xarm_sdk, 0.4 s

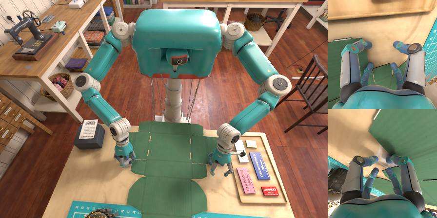R 576 -224 918, 41 0 -91, 0 100 -1, 29, tips 0 -21 123, 19 0 123, 0 22 123, -21 0 123. L 580 229 923, 40 -1 -91, 65 70 28, 65, tips 0 40 123, 38 0 123, 0 -39 123, -40 0 123. Base. Camera 788 1 1683, -58 -6 -81, -7 100 -2
right.set_servo_cartesian([576.4, -223.6, 918.5, -179.5, 24.1, -179.5])
right.set_gripper_position(199)
right.move_thumb(0.0, -21.3, 122.9)
right.move_index(19.3, 0.0, 122.5)
right.move_middle(0.0, 21.6, 123.1)
right.move_ring(-21.5, 0.0, 123.1)
left.set_servo_cartesian([580.3, 229.3, 923.3, 162.8, 16.7, 132.0])
left.set_gripper_position(438)
left.move_thumb(0.0, 39.6, 123.1)
left.move_index(38.1, 0.0, 122.9)
left.move_middle(0.0, -38.7, 122.8)
left.move_ring(-39.6, 0.0, 123.1)
base.move(0.0, 0.0, 0.0)

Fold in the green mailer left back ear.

right.set_servo_cartesian([526.4, -223.0, 915.3, -179.5, 23.9, -179.6])
right.set_gripper_position(202)
right.move_thumb(0.0, -21.4, 122.8)
right.move_index(27.1, 0.0, 124.5)
right.move_middle(0.0, 22.0, 122.8)
right.move_ring(-21.9, 0.0, 122.8)
left.set_servo_cartesian([530.1, 228.9, 921.1, 163.0, 16.6, 132.0])
left.set_gripper_position(448)
left.move_thumb(0.0, 39.4, 123.1)
left.move_index(41.1, 0.0, 122.9)
left.move_middle(0.0, -40.2, 123.4)
left.move_ring(-40.2, 0.0, 123.4)
base.move(-0.2, 0.0, 0.0)
